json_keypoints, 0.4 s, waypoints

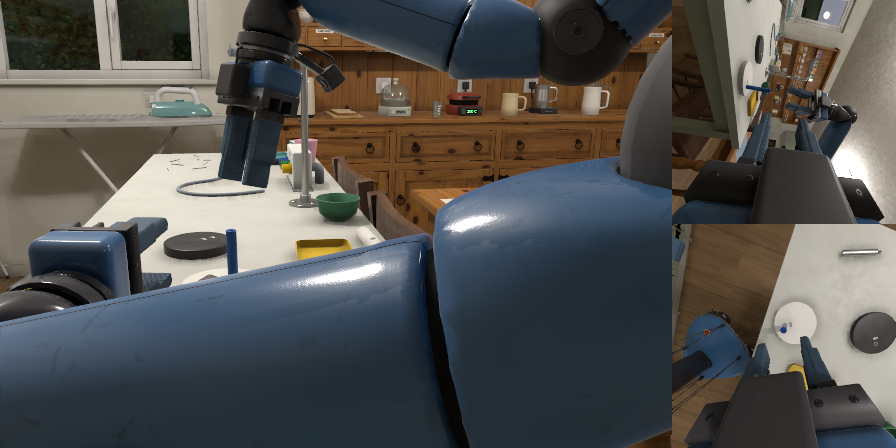R 652 -142 150, 12 23 -97, 90 -44 0, 44. L 604 75 121, 36 -93 0, 0 0 100, 36. Camera 287 417 266, 39 -88 -26, -91 -41 0
{"right": {"points": [638.2, -169.6, 265.4, 623.3, -127.3, 149.6, 680.9, -155.8, 149.6]}, "left": {"points": [559.8, 186.7, 121.2, 603.5, 75.0, 149.2, 603.6, 74.9, 93.4]}}

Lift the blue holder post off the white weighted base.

{"right": {"points": [646.7, -149.5, 164.2, 632.1, -106.9, 48.4, 689.2, -136.2, 48.2]}, "left": {"points": [559.7, 186.7, 121.0, 603.4, 75.0, 149.1, 603.4, 74.9, 93.3]}}
